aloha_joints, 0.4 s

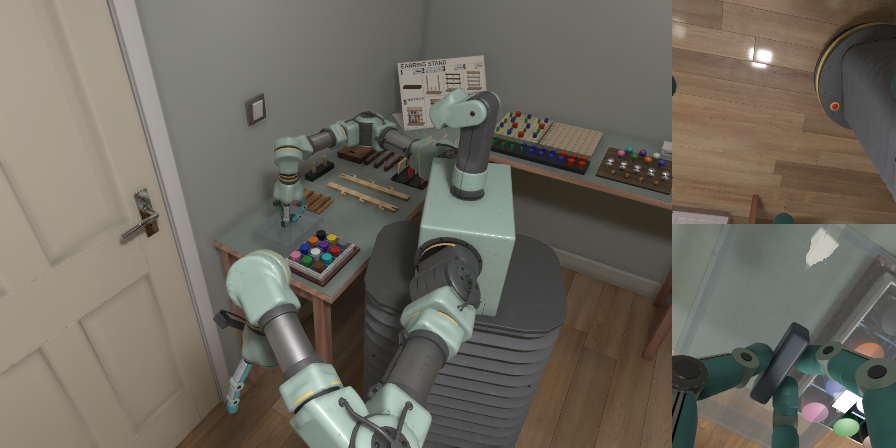R joints 85 46 -85 101 -134 110 39, 522 -254 105, 8 -3 -100, -94 34 -9, 16, tips 0 -17 146, 13 9 146, -13 9 145. L joints 133 82 -105 126 -121 138 -75, 306 403 266, 0 0 -100, 35 -94 0, 142, tips 0 82 147, 71 -41 147, -71 -41 147. Torso joints 334. Base. Camera 70 852 966, 21 -77 -60, -97 -25 -2
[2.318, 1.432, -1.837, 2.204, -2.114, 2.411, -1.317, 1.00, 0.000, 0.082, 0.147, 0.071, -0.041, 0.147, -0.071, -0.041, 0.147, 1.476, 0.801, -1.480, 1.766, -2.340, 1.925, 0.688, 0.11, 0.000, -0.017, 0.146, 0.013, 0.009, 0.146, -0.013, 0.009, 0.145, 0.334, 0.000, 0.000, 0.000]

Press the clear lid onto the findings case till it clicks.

[2.325, 1.427, -1.836, 2.198, -2.116, 2.422, -1.324, 1.00, 0.000, 0.082, 0.147, 0.071, -0.041, 0.147, -0.071, -0.041, 0.147, 1.435, 0.852, -1.444, 2.157, -2.392, 2.019, 0.971, 0.01, 0.000, -0.009, 0.143, 0.005, 0.003, 0.141, -0.004, 0.003, 0.141, 0.331, 0.000, 0.000, 0.000]
